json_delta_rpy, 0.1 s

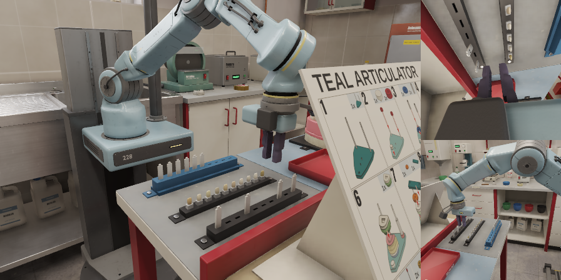R 679 60 86, -1 -1 -100, -100 1 1, 14. Base. Camera 997 -347 283, -75 58 -32, 61 79 1

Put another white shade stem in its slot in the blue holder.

{"arm": {"position": {"x": 10.3, "y": 4.3, "z": -2.2}}}
